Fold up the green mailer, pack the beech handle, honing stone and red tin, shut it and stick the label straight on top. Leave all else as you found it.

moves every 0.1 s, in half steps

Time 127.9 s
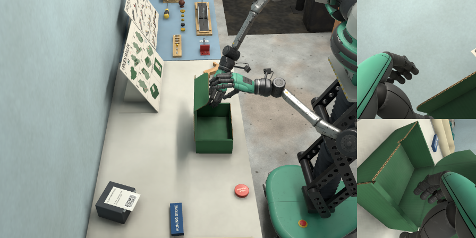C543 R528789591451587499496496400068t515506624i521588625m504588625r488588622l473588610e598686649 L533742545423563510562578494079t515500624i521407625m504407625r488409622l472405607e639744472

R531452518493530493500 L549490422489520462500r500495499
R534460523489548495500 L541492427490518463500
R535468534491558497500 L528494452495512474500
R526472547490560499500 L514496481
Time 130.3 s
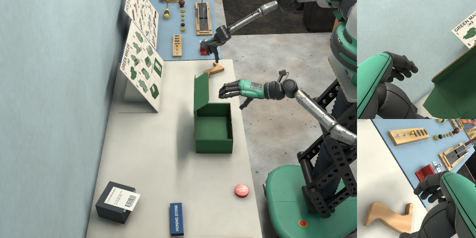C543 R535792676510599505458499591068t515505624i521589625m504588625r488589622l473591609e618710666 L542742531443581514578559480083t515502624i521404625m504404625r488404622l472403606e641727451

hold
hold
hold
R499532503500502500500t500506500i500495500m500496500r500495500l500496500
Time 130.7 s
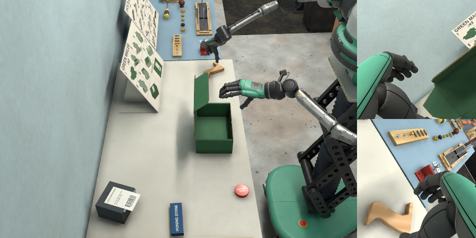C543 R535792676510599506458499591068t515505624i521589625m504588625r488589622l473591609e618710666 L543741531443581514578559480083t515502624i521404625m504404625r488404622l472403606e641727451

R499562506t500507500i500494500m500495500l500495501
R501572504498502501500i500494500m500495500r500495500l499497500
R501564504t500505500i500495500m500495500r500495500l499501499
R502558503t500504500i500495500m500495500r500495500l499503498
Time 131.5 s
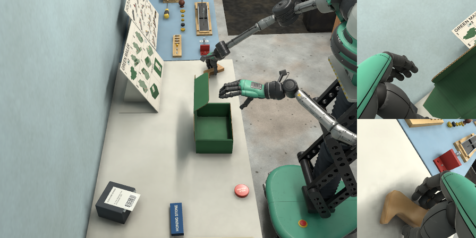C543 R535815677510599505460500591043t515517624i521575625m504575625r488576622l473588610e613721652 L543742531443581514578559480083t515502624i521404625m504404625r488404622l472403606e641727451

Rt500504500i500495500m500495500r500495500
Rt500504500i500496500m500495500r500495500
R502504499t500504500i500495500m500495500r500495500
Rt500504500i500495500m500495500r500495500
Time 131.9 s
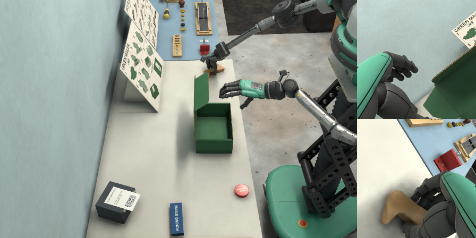C543 R535815677509599505460499591035t515520624i521572625m504569625r488570622l472590609e613722652 L543741531443581514578559480083t515502624i521404625m504404625r488404622l472403606e641727451

Rt500499500i500495500m500495500r500495500
Ri500494500m500495500r500495500
Ri500493500m499500500r500494500
Ri500493499r500494500
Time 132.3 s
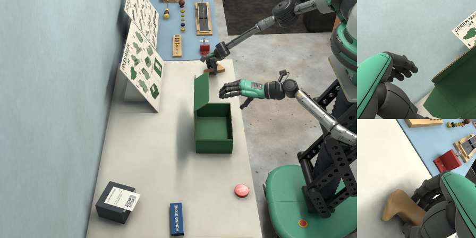C543 R535815678509599506460498591033t515519624i521569626m504564625r488564622l472590609e613722652 L543742531443581514578559480083t515502624i521404625m504404625r488404622l472403606e641727451

Ri500491499m500502500r500494500
Ri500492499r500500499
hold
Rt500506500i500496499m500499500r500498499
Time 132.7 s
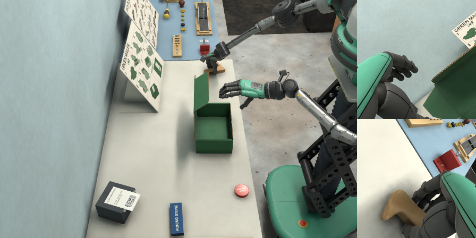C543 R535815678509599506460498591032t515518624i521564626m504566625r488562621l472590609e613722652 L543742531443581514578559480083t515502624i521404625m504404625r488404622l472403606e641727451

Rt501515498i499493498m500496499r500499500
Rt502523495i499488496m500494498r500498500l500499500
Rt502523494i499486495r500497499
Rt501523494i500483495m500494499r500496499l500499500
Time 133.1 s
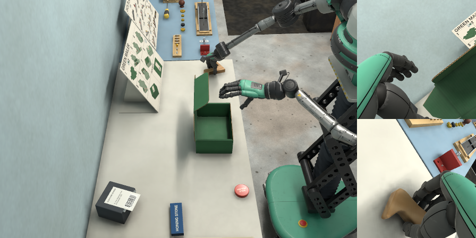C543 R535815677509599506460498591027t516522624i521564626m504563625r487562622l472589609e613722652 L543742531443581514578559480083t515502624i521404625m504404625r488404622l472403606e641727451

Rl500498500
Ri500484495m500495498
Rr501495498l500498500
hold
R502504496
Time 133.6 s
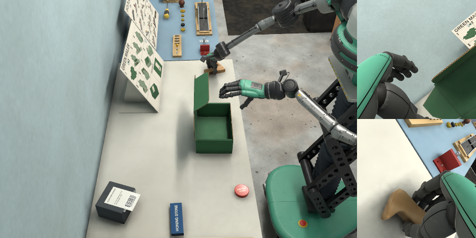C543 R535815678509599506460498592026t516522625i522563626m504562625r488561621l472586609e613722652 L543742531443581514578559480083t515502624i521404625m504404625r488404622l472403606e641727451

R501494494r500496499l500499500
R502482496
R500462500t500520495i499486496m500497499r500497499l500499500
R498446501t500517496i499488496
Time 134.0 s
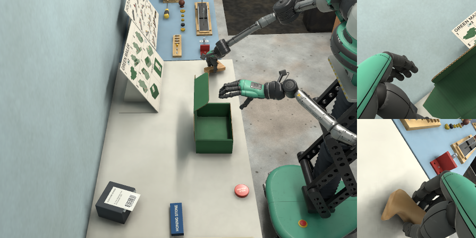C543 R535810677509599505460499591027t515521625i522563626m504562625r487561622l472585609e615720656 L543742531443581514578559480083t515502624i521404625m504404625r488404622l472403606e641727451

R497424499t500518496r500496499l500499500e510460544
R496408498t500521495i499487496
R498398497500494500500t501523494i499486495m501496499l500499500
R501396490502484499500t501524493i499485495r501495498l500499500
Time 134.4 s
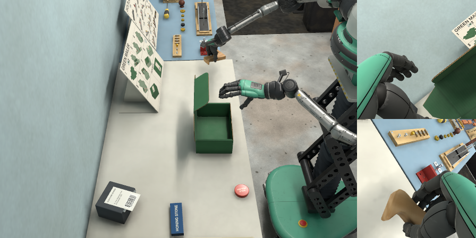C543 R535791676509599506457498590027t515521624i521563626m504562625r487561622l472583609e618711665 L543742531443581514578559480083t515502624i521404625m504404625r488404622l472403606e641727451

R506386477507460500500
R515382464510436501500m500496498l500499500
R521396452513424501500
R526422445514420503500
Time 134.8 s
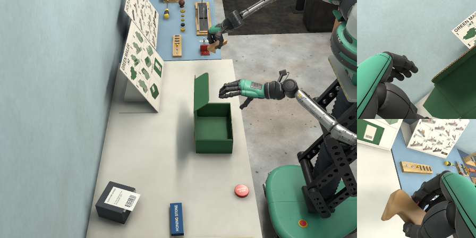C543 R537768668502598517421491561026t515521624i521563626m504562625r488561622l472582609e630700678 L543742531443581514578559480083t515502624i521404625m504404625r488404622l472403606e641727451

R527458436513424501500
R528486431511430502500e542474523
R531500420511432502500e529480515
R536500409511432502500
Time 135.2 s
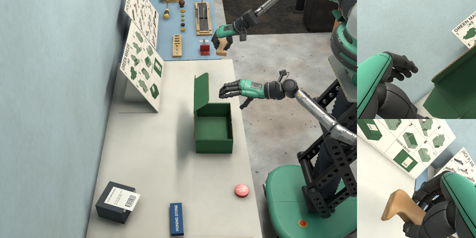C543 R543765653490596525402486513026t515521624i521563626m504562625r488561622l472582609e639694683 L543742531443581514578559480083t515502624i521404625m504404625r488404622l472403606e641727451

R542500398510430501500
R545500394510430501500
R545500391511430502500
R544500392511428502500
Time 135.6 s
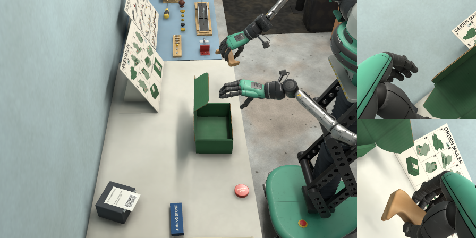C543 R551765630476594524409486461026t515521624i521563626m504562625r488561622l472582609e643694685 L543741531443581514578559480083t515502624i521404625m504404625r488404622l472403606e641727451

R543500395511428502500
R540500401511430502500
R536500414511434502500
R531504424511436502500
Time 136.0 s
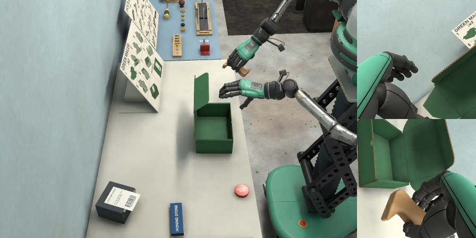C543 R559765611463591517439491421026t515521624i521563626m504562625r488561622l472582609e641694684 L543742531443581514578559480083t515502624i521404625m504404625r488404622l472403606e641727451

R526526435510434501500
R523554444510434501500e458504484
R520580453510434501500e446506476
R517592460510436501500e433502468
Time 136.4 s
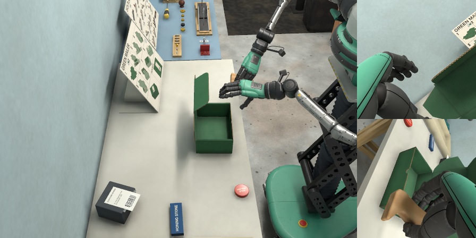C543 R564778598457590505483498401026t515521624i521563626m504562625r488561622l472582609e633696681 L543741531443581514578559480083t515502624i521404625m504404625r488404622l472403606e641727451

R509564477506458501500
R503524493
R503502501500496500500
hold
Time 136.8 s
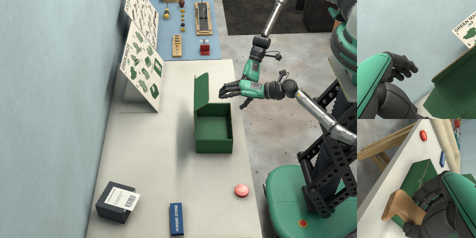C543 R564783596456590501497499400026t515521624i521563626m504562625r488561622l472582609e627695677 L543742531443581514578559480083t515502624i521404625m504404625r488404622l472403606e641727451

R500498500
hold
B504504500
B512510500
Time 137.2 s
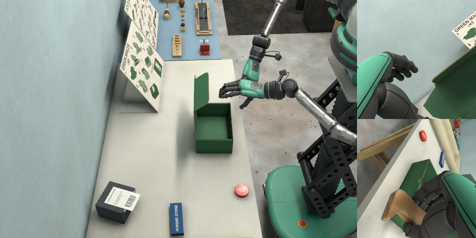C543 R563783596456590501497499400026t515521624i521563626m504562625r488561622l472582609e626695677 L542741530443581514578559480083t515502624i521404625m504404625r488404622l472403606e640727450

B522518500
B529524500
B533528500
B535530500
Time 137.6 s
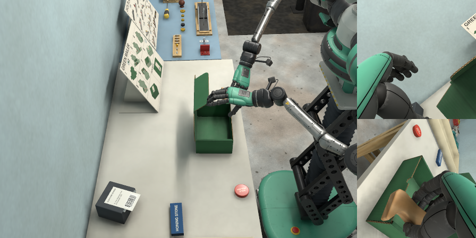C543 R550783584456590501497499400026t515521624i521563626m504562625r488561622l472582609e615695667 L529742519443581514578559480083t515502624i521404625m504404625r488404622l472403606e629727441

B535529500
B531526499
B524520499
B515513500
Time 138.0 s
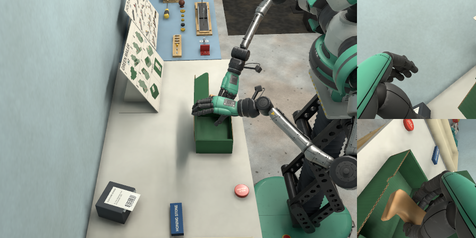C543 R538784574457590501496500400026t515521624i521563626m504562625r488561622l472582609e602695656 L516742509443581515579559480083t515502624i521404625m504404625r488404622l472403606e616727430

hold
hold
hold
hold
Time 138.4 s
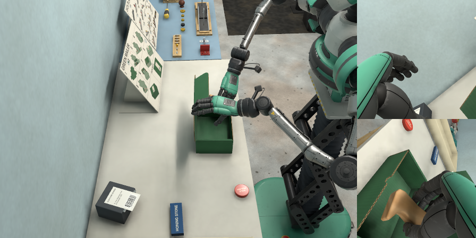C543 R538783575456590501496499400026t515521624i521563626m504562625r488561622l472582609e600695655 L517741509443581514578559480083t515502624i521404625m504404625r488404622l472403606e614727429

hold
hold
hold
hold
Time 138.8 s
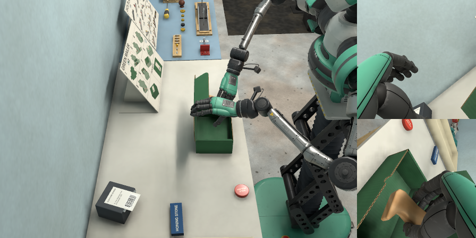C543 R537783574456590501496500400026t515521624i521563626m504562625r488561622l472582609e600695655 L516742508443581515578559480083t515502624i521404625m504404625r488404622l472403606e614727429

hold
hold
R496500501
R472508502500500493500
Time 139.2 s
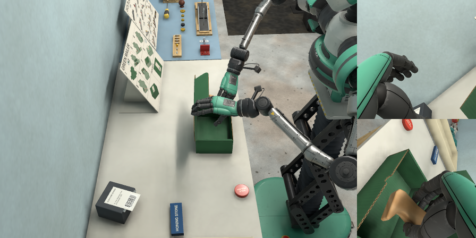C543 R537784575457590501496499400026t515521624i521563626m504562625r488561622l472582609e600695655 L516741509443581514578559480083t515502624i521404625m504404625r488404622l472403606e614727429

R450518504501502487500
R448526505501502483500
R463536505500500481500
R479552504499500477500
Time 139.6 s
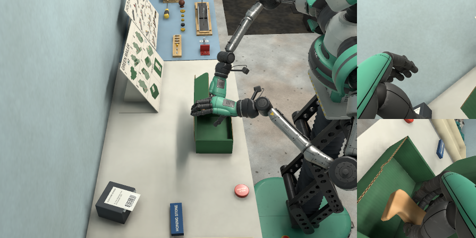C543 R528791576469595501496500400026t515521624i521563626m504562625r488561622l472582609e592697649 L516742509443581514578559480083t515502624i521404625m504404625r488404622l472403606e614727429

R491568501500500474500
R496572498499500477500t501524494m500497499r500494497l501499500
R497570499500500481500
R497560499499502488500
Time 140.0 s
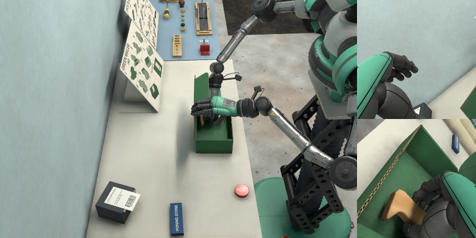C543 R528806575486599500496500400026t515521624i521563626m504562625r487561621l473581609e588708641 L516742509443581514578559480083t515502624i521404625m504404625r488404622l472403606e614727429

R498550501500502493500r501496498l500499500
R500540500501500494500e492524474
R500534500e493518478
R500518500499500498500e497510488
